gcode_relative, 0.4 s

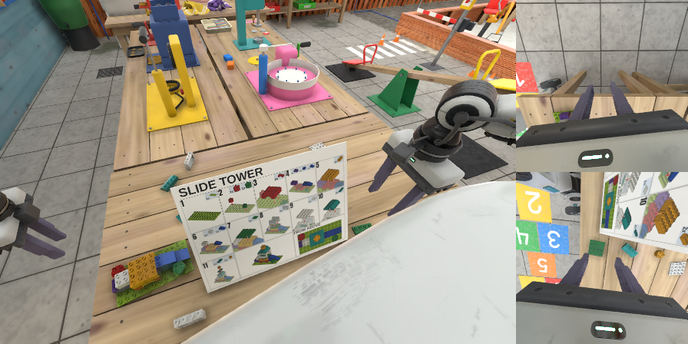R 230 -441 175, 0 1 -100, 98 -21 0, 64. L 560 320 78, 0 0 -100, 100 -3 0, 41. Base. Head -29 50. Camera 137 -37 611, 56 -31 -77, -48 -88 0

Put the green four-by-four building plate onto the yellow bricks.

T1 G91 G1 X-18.4 Y-6.5 Z-92.7 A-0.4 B-0.3 C-2.6 S63.6
